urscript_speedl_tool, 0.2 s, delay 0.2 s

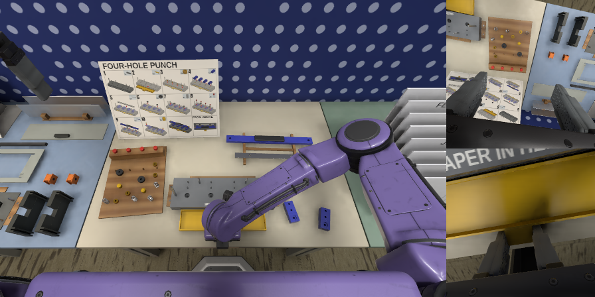R -1 699 123, 0 100 0, 100 0 0, 35. L -377 262 293, 0 100 0, -100 0 0, 94. Base. Head 0 57. Camera 717, 0 84 54, 100 0 0

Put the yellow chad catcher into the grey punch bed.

speedl(in_tool([0.022, 0.000, 0.001, 0.00, 0.00, 0.00]), a=5) # right
rq_move(251) # right
speedl(in_tool([0.000, 0.000, 0.000, 0.00, 0.00, 0.00]), a=5) # left
rq_move(0) # left
set_base([0.000, 0.000, 0.00])
set_head([0.00, 0.00])
